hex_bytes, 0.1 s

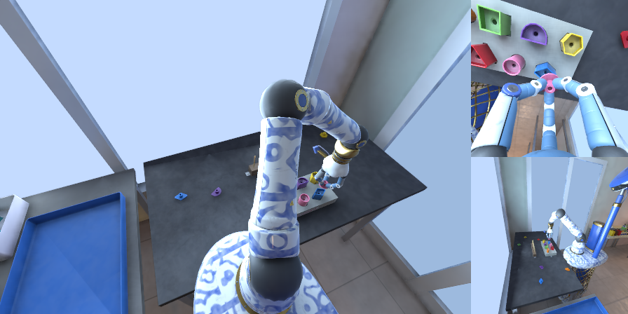R 359 659 443, 1 100 2, 99 -1 10, 11, tips 0 -13 146, 12 7 146, -12 6 145. Base. Camera 802, 0 75 66, 100 0 0

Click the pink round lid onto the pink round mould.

7A46F582D800800800FFF800800800800800800800800800800800800
